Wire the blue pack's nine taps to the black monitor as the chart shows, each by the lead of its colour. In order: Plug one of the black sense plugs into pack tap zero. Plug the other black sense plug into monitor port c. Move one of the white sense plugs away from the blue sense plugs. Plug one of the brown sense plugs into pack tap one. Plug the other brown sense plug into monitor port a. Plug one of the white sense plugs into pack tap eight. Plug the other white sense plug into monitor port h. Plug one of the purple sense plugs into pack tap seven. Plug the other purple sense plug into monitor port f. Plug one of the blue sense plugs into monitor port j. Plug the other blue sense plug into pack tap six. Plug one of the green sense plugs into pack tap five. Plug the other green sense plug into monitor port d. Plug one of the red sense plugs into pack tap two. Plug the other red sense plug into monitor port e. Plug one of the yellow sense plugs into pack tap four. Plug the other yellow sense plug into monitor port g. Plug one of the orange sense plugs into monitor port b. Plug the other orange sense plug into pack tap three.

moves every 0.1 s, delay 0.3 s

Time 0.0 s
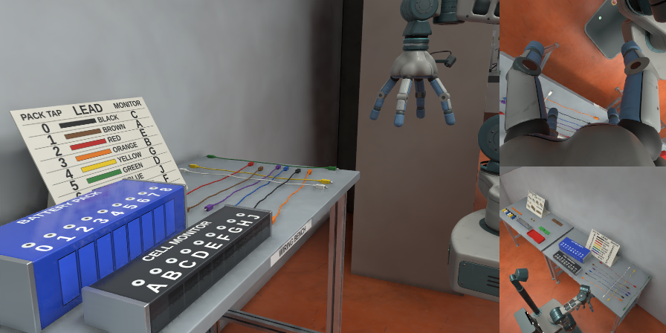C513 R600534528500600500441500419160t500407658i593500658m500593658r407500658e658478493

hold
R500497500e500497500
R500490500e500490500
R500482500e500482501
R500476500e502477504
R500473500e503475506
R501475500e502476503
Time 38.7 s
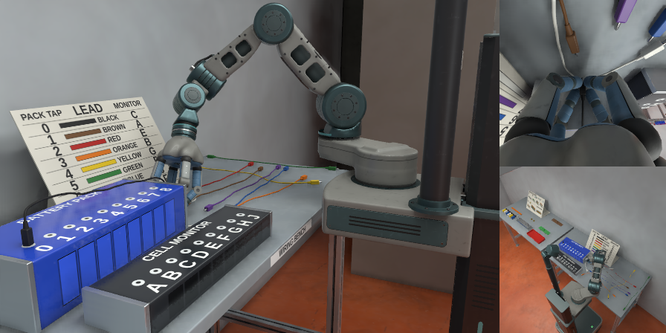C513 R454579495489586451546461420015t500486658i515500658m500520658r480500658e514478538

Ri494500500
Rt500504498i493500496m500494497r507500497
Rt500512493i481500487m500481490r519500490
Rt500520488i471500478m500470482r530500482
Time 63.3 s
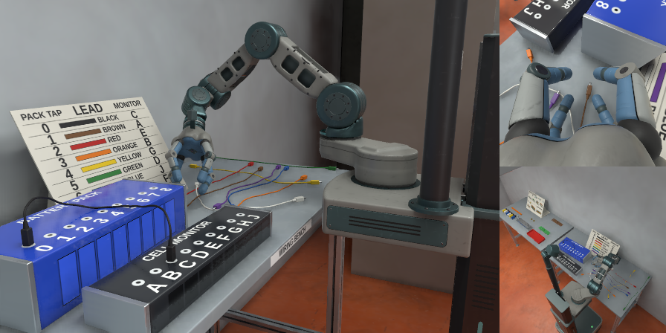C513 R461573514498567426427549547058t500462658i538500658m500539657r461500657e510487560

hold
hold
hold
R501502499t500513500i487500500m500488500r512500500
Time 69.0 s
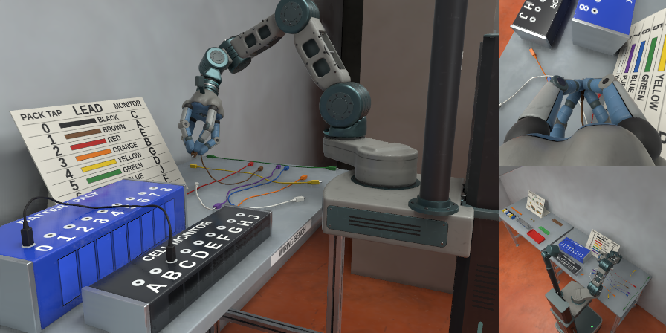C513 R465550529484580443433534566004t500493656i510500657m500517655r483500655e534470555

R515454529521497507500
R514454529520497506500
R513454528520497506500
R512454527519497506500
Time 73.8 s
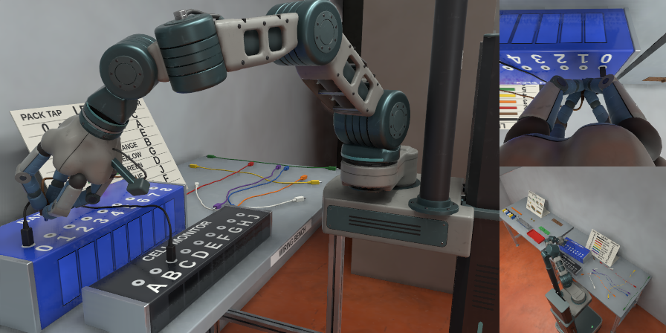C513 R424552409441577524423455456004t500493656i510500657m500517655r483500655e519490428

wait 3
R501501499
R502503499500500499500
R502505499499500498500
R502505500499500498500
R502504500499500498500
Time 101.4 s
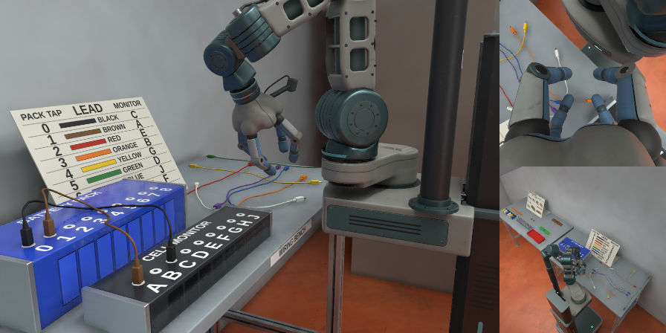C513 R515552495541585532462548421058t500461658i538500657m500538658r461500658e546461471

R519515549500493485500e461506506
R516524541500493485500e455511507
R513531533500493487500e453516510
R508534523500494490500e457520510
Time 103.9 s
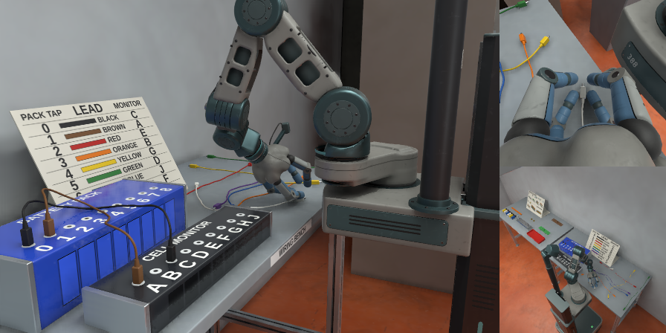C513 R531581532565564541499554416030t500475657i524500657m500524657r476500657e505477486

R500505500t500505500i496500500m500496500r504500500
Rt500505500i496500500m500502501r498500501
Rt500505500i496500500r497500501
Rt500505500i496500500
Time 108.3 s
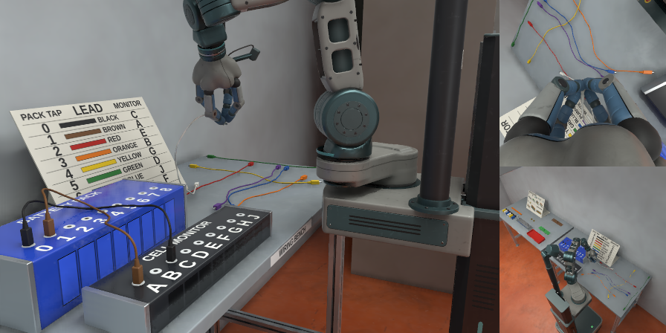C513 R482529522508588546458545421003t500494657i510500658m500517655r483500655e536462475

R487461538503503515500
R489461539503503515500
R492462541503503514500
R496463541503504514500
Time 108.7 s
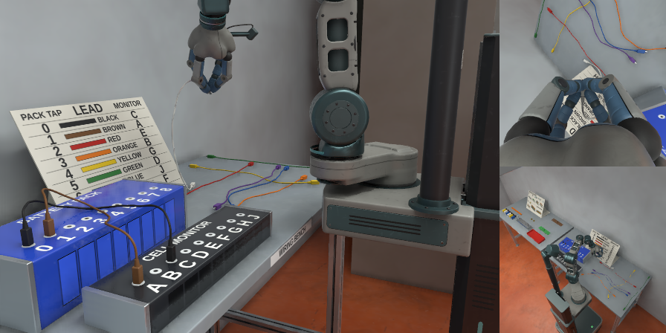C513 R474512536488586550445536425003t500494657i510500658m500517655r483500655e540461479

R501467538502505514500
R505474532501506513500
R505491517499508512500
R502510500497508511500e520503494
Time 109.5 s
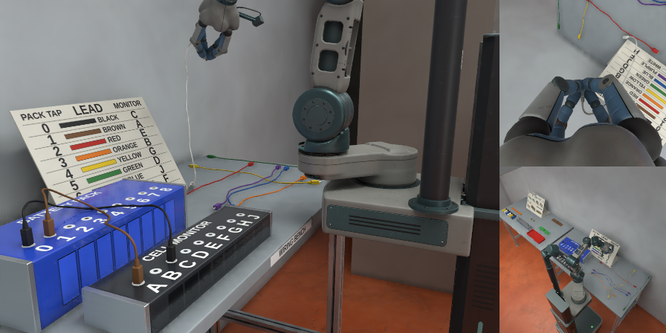C513 R472494558467576555424513437003t500494657i510500658m500517655r483500655e547462486

R490534457493503506500
R490531455493503506500
R489529454493502506500
R489527453492501507500
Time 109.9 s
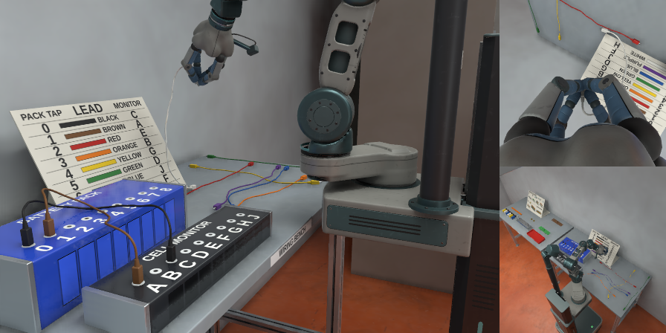C513 R467511543463578550419500441003t500494657i510500658m500517655r483500655e554463482

R489525452492501507500
R488525452492501507500
R487524452492501507500
R487524452491501507500
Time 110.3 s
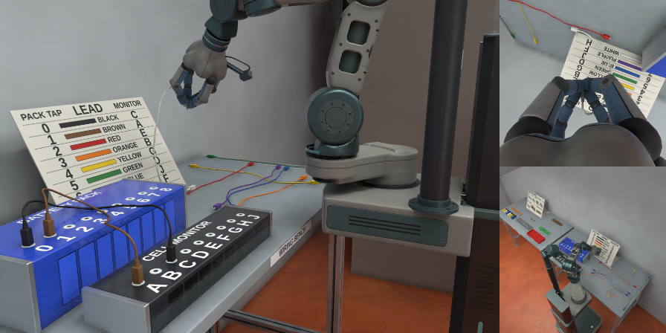C513 R462523522457579543418486444003t500494657i510500658m500517655r483500655e558463480

R488523451491500507500
R488522451491500507500
R489523454492500507500
R491524458493500506500
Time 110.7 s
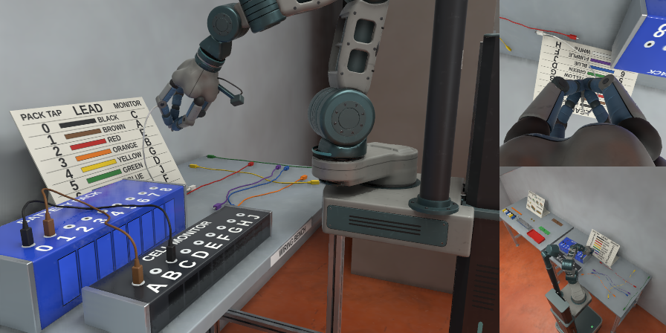C513 R456534501449579535419471449003t500494657i510500658m500517655r483500655e557462479

R495524466494500505500
R499523473496500503500
R501520481497499502500
R502516487
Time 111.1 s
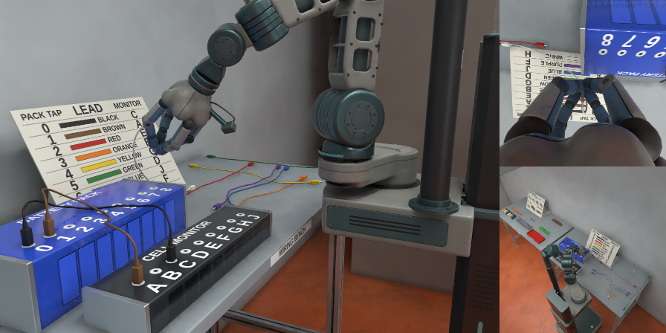C513 R451544482442577527422458453003t500494657i510500658m500517655r483500655e552461475

R502511493
R501506496
hold
hold
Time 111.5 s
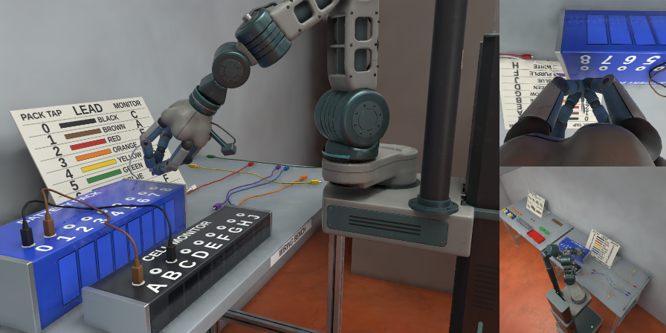C513 R452552474440577524424455454003t500494657i510500658m500517655r483500655e547461471

hold
R500500500
hold
hold
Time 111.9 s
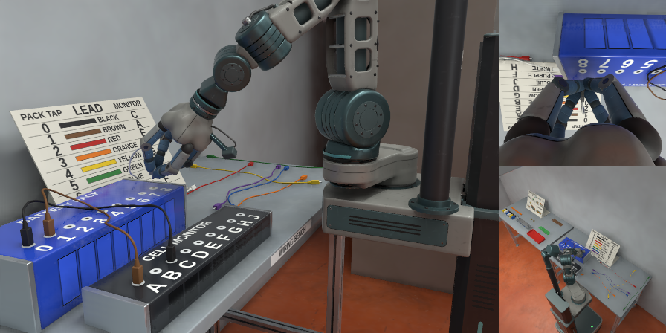C513 R452553474440577523424454454003t500495657i510500658m500517655r483500655e547461471

R501496502
R501492505500501500500
R502484511e513500503
R502475517501501500500
R504466522502502501500
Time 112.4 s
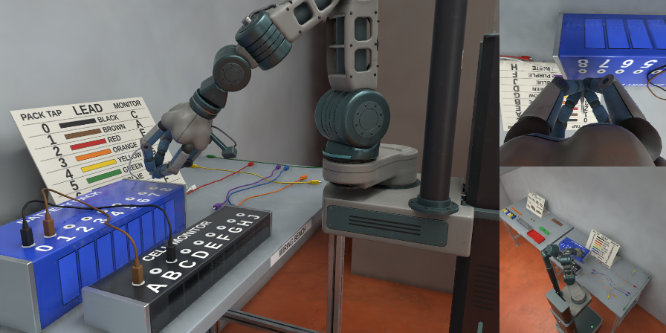C513 R452553474440577523424455454003t500495657i510500658m500517655r483500655e547461471

R506461526502503501500
R508458529503503502500
R509456532503503502500
R509456533503504503500
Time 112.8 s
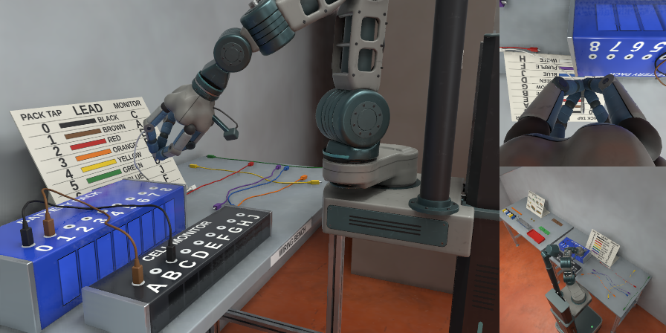C513 R453543480440576526423455455003t500495657i510500658m500517655r483500655e555462474

R508457534503504503500
R508457534504503504500
R508457534504503504500
R508457534503503504500
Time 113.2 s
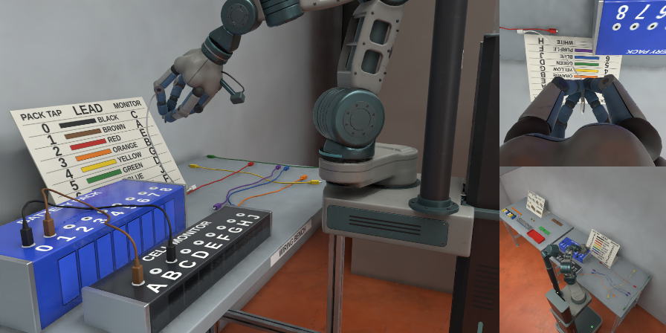C513 R457524493439573531423454457003t500495657i510500658m500517655r483500655e566464477

R507457535503503504500
R506457536503503505500
R506458536503503505500
R506458535503502505500
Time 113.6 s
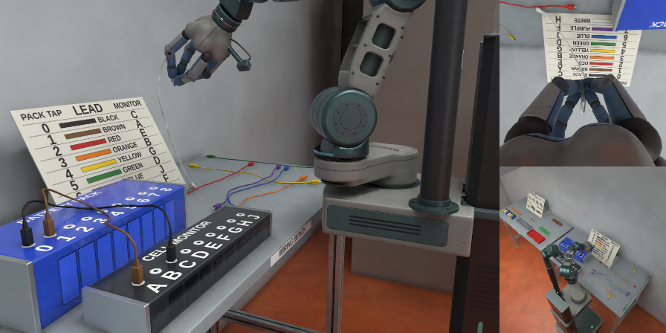C513 R460505508436568537424451457003t500495657i510500658m500517655r483500655e572467478

R506458535503502505500
R508459537503502505500
R511461537503502505500
R515463538503502505500
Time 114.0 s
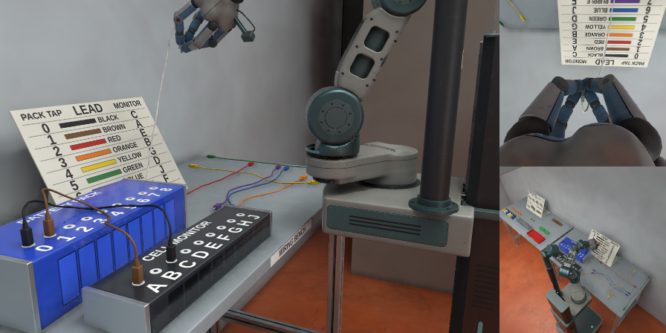C513 R463487523433562542426448458003t500495657i510500658m500517655r483500655e571468479

R519466538502502504500
R526474538502502503500
R533482537502502502500
R538494532500502500500
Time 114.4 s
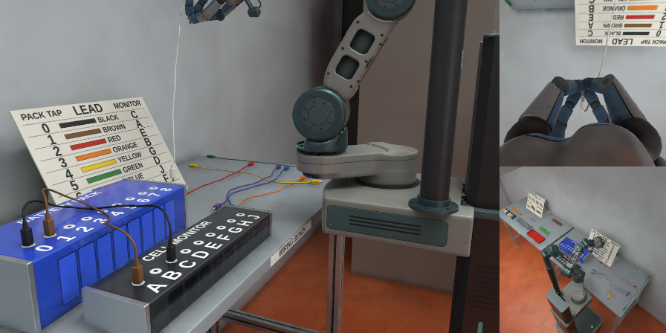C513 R468470539431555546428445458003t500495657i510500658m500517655r483500655e569470482

R539508528499503498500
R533524520498502495500
R524536511496501493500
R512546501495501492500
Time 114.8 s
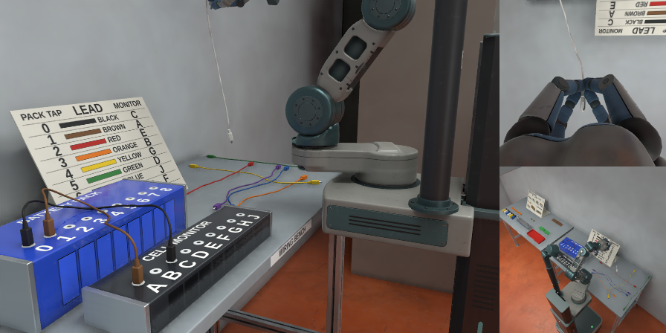C513 R482462554431552549428444459003t500495657i510500658m500517655r483500655e572474492

R501550493495500492500
R490549484495500491500
R485547479494499491500
R480543473494498492500
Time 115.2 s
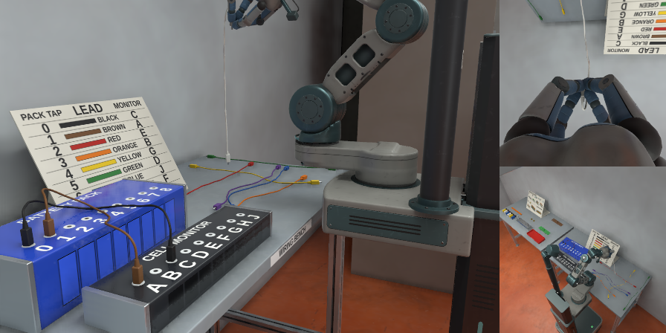C513 R492476560436560548423448463003t500495657i510500658m500517655r483500655e581480496

R478538470495498493500
R476534465496498494500
R475531461496498494500e489484494
R475528459497498495500e488482498
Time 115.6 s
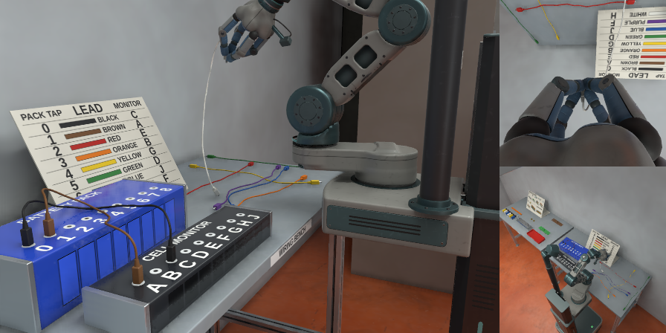C513 R486497551443571542418455465003t500495657i510500658m500517655r483500655e580480491

R475524457498498496500e487483500
R477522455498498497500
R477521454498497498500
R479522454499497499500
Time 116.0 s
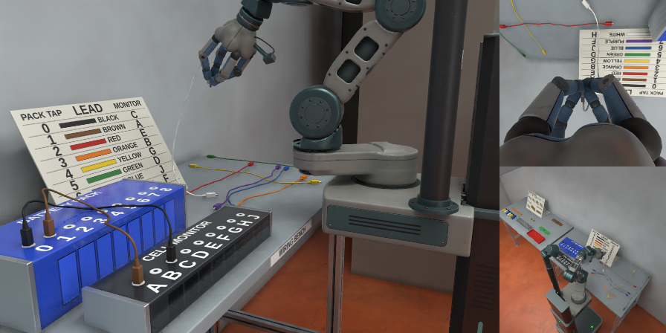C513 R476511535449578536415460465003t500495657i510500658m500517655r483500655e575474488

R480522453499497500500
R481523453499496501500
R482525455499496502500
R483527455499496503500
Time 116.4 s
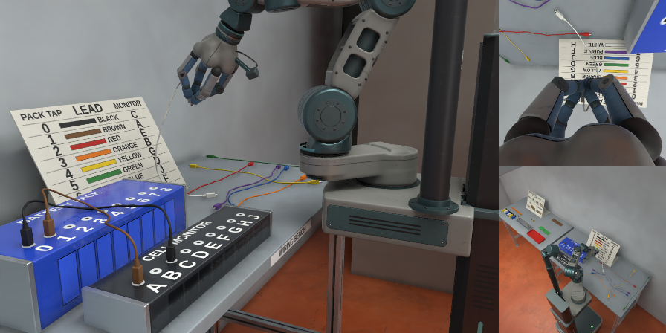C513 R466521516451581533415463464003t500495657i510500658m500517655r483500655e568468488

R483528456499495504500
R486530459499495504500
R489530464498496504500
R493529470498496504500
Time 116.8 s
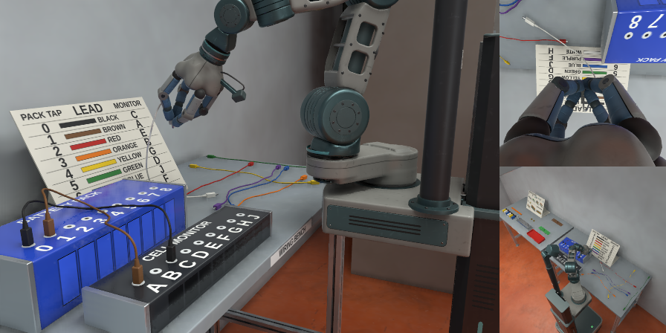C513 R458531496447580530417460460003t500495657i510500658m500517655r483500655e560464485

R496526477
R498521484
R499517489500499501500
R500511494
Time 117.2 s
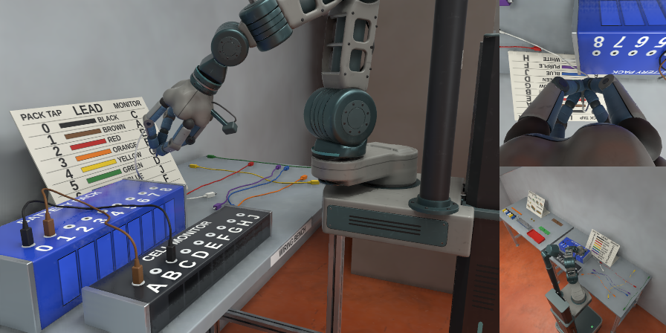C513 R452544479441577525422456455003t500495657i510500658m500517655r483500655e551462480

R501506497
R501503498499499500500
R500501499
hold
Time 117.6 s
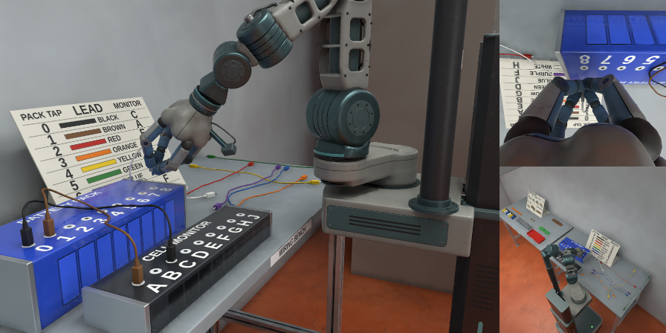C513 R452552474440576524424454455003t500495657i510500658m500517655r483500655e545461476

hold
hold
R500502501500500499500
R500505501
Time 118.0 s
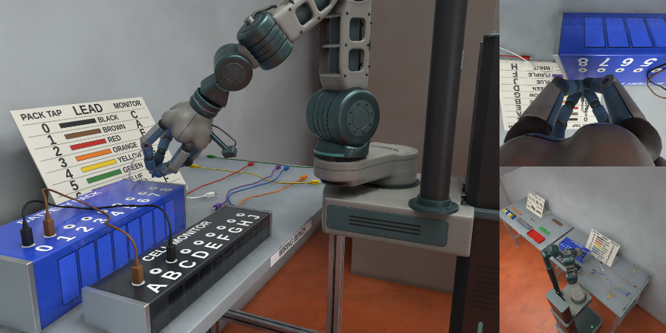C513 R452552474440576523424454454003t500495657i510500658m500517655r483500655e545461476

R499506500499500498500
R500506500499500498500
R500505501499500498500
R500505501
R500505500500500500500
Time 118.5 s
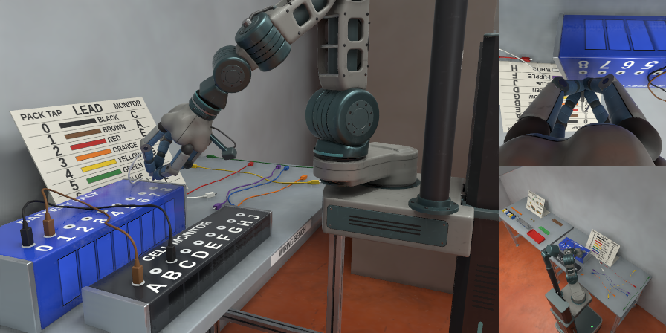C513 R452554474441578523423455455003t500495657i510500658m500517655r483500655e544461476

R500505500
R500505500
R500504500
R500503500
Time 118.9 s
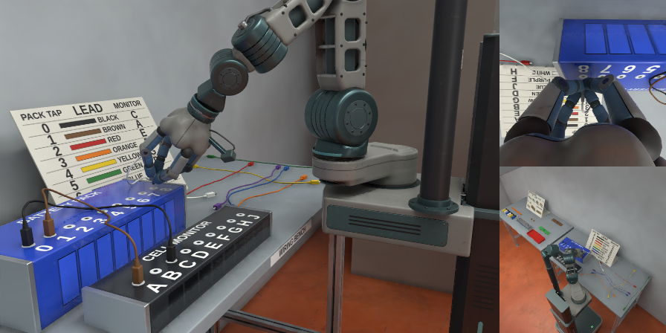C513 R452556474442579522422456455003t500495657i510500658m500517655r483500655e542461475

R500502500500500499500
R500503500499500497500
R500503501498500495500
R500503501497500492500
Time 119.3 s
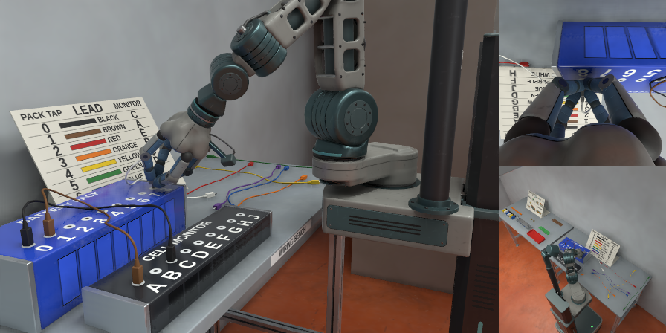C513 R452558474442578522423456455003t500495657i510500658m500517655r483500655e541461475

R500504501495500489500
R499505501495500487500
R500507501495500487500
R500509501496500488500
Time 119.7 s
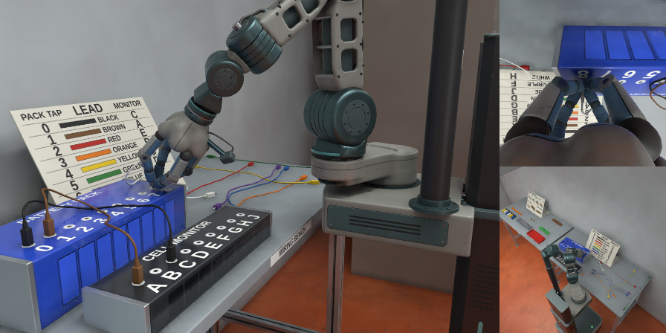C513 R452559474447583520420460456003t500495657i510500658m500517655r483500655e540461476

R500508501497500492500
R500500500501500502500m500472482
hold
hold
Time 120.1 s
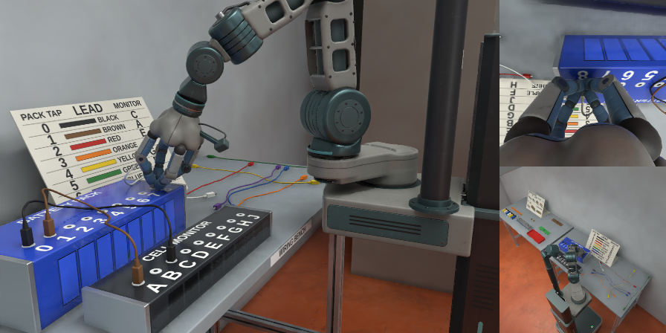C513 R452559474461591515414470458003t500495657i510500657m500516655r483500655e535462478

hold
hold
hold
R499501500499500498500
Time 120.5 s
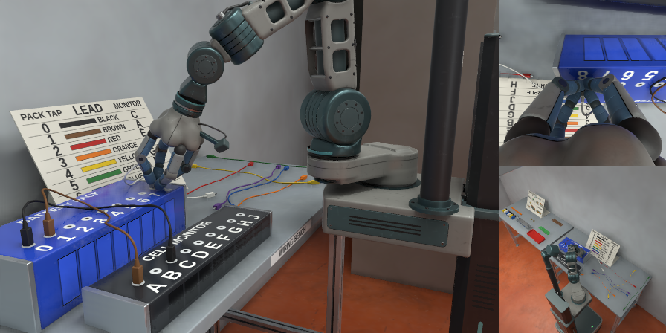C513 R452559474459590516415469458002t500495657i510500658m500516655r483500655e536462478

R499503500497500492500
R500505500495500488500
R500507500496500491500
hold
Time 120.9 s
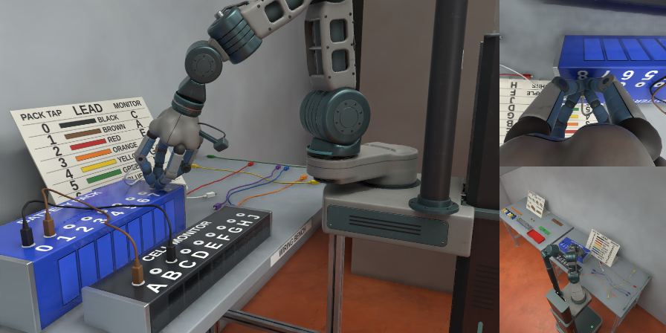C513 R452559473462591515414470459002t500495656i511500658m500516655r483500655e536462478

R501507500
R501508500
hold
hold
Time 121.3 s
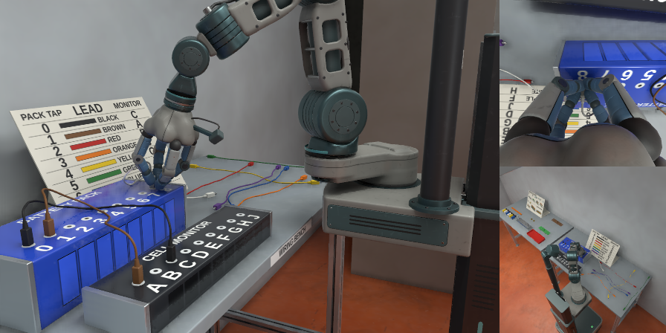C513 R452559474469595511412476460002t500495656i510500658m500516655r483500655e532462480

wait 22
R499501500500500500500t500520487i468500477m500473483r527500483
R500504500500500499500t500509492i480500486m500482490r519500490
R501507500500499498500t500493499i499500496m500496498r505500498
Rt500488501i510500500m500504502r497500502
Rt500486502i510500500m500505502r496500502
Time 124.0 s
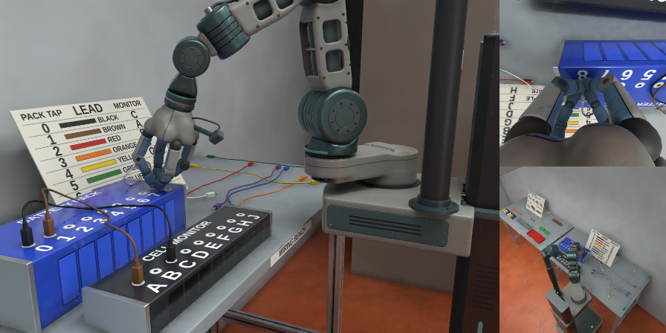C513 R451559474469594511412476460002t500495656i511500658m500516655r483500655e532462480

Rt500489502m500505503r496500502
Rt500488503i511500503
Rt500488504i511500504m500501501
R502504500500500499500t500487505i512500505
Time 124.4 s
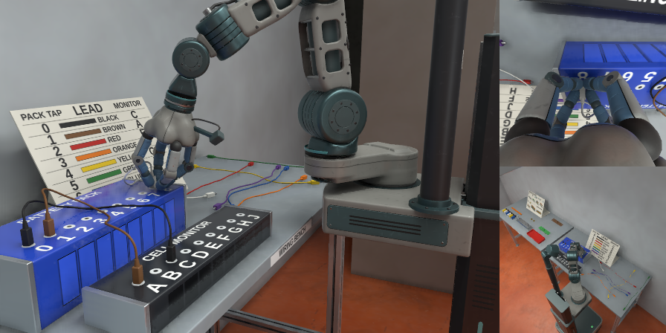C513 R452560473470595511412477459014t500488655i513500654m500520657r479500657e532462480

R502503500t500487505i513500505m500499499r501500500
R504500499t500483505i516500505m500501499r499500500
R508496498t500483505i516500505
R513492496t500485504i514500504
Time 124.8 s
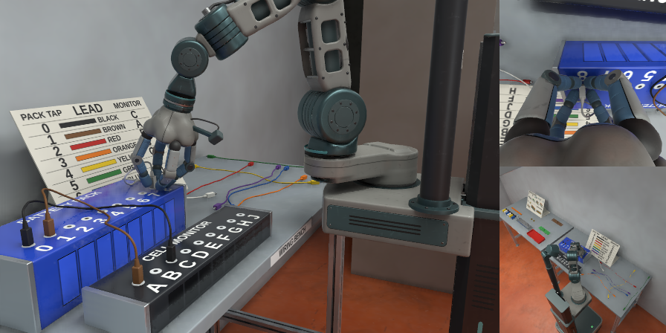C513 R451560473470595511412477460019t500484655i516500655m500523658r477500658e532462480

R519487495
R522481497501499499500t500492499i507500499m500509500r491500499
R520475506502496496500t500493498i507500498m500515500r485500500
R514472517504493492500t500496498i505500498
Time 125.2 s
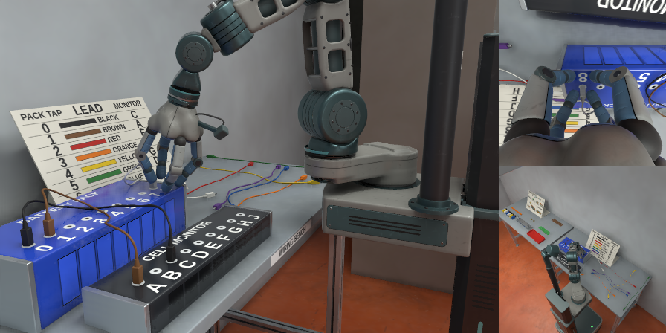C513 R455557472471595511411477459037t500467660i532500660m500523657r477500658e535462480

R508474533506489488500t500499499r491500500
R504479544507486485500
R503487551507485483500
R503493553507484482500
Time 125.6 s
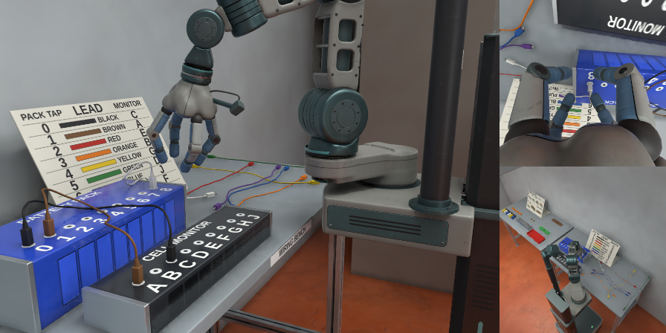C513 R463546477477596512414486452056t500461658i538500658m500536657r464500658e544461483

R504498555506484483500
R505501555505485483500
R505505556505485483500
R505509554504484482500
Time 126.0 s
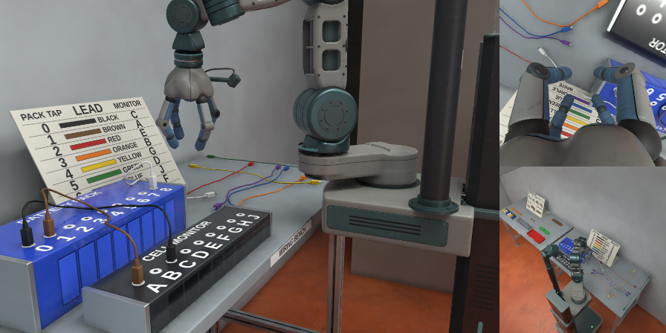C513 R465541498497598519427510433058t500461658i539500658m500538657r462500658e537461489

R505515550504484481500
R504522546504484480500
R502530539505484478500
R501537532505484477500
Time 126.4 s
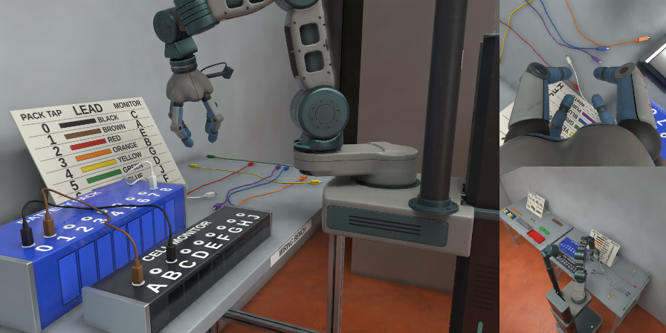C513 R468543521516595525449530419058t500461658i539500658m500538657r462500658e524463496

R501542524504484478500
R501543519504486479500
R501542515504488482500
R501538510503491485500
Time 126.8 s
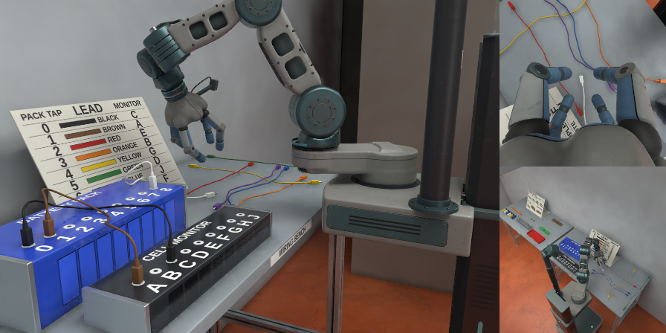C513 R470557537538585537482546413058t500461658i539500658m500538657r462500658e504470501

R501529506502494490500
R500521504501496494500
R500514502
R500508501
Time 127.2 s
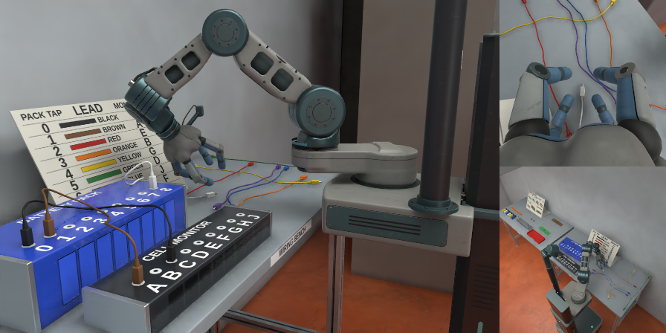C513 R471573543552571547508550414058t500461658i539500658m500538657r462500658e486486500

R500503500500500500500
hold
hold
hold
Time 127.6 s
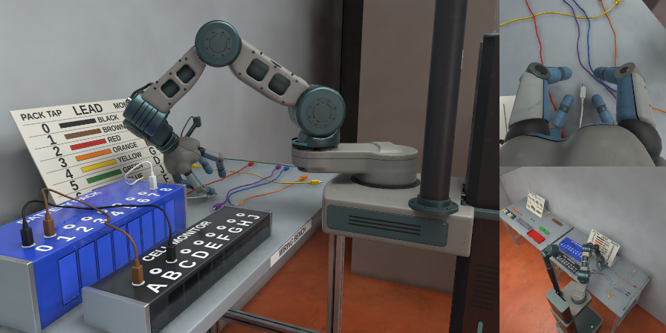C513 R471578544554569549512551415058t500461658i539500658m500538657r462500658e482491499

R500501500t500509500i490500500m500492500r509500500
R500502500500499500500t500513500i487500500m500488500r512500500
R500502500t500512500i487500500m500488500r512500500
R500502500500499500500t500504498i493500497m500494498r506500498
R500502500t500511496i483500493m500484494r516500494
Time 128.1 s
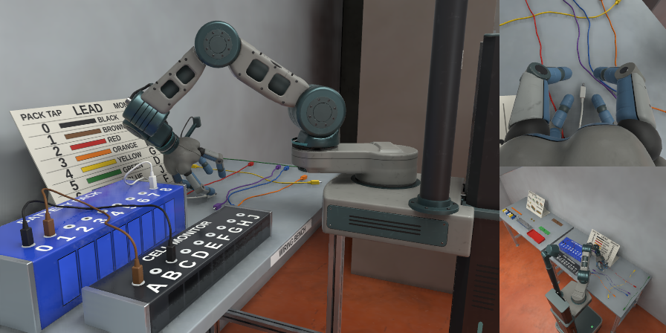C513 R471578544554569549512551415056t500463658i538500658m500537657r463500658e482492499

R500502500500499500500t500504499i495500498m500496499r505500499
R500502500t500508497i489500496m500489496r511500496
R500503500t500510496i486500494m500487494r514500494
R500506500t500496502i507500503m500505503r494500503
